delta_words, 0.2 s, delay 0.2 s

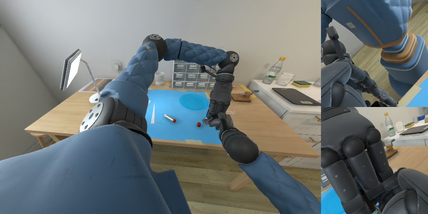R 225 358 355, -40 54 74, 88 0 47, 23, tips 18 26 124, 25 66 124, 6 65 124, -14 43 56. L 225 318 357, 0 100 0, 29 0 96, 24, tips 17 -18 124, 26 -74 125, 6 -44 75, -13 -40 67. Camera 472, 0 62 78, 100 0 0

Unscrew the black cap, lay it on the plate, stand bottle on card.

R right 0 close 15t506541481i498479492m500482492r500500500 L left 2 near 2 cw 42 close 1t500500500i500499500m500500500r500500500
